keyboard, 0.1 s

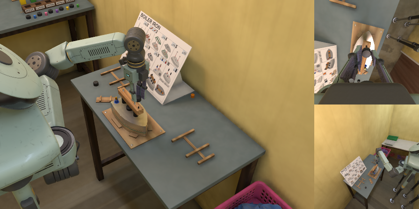R -73 822 972, 0 100 0, -69 0 -72, 25. Base. Camera 1023, 0 67 75, 100 0 0

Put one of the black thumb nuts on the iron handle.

> a4 r2 w6 q4 x4
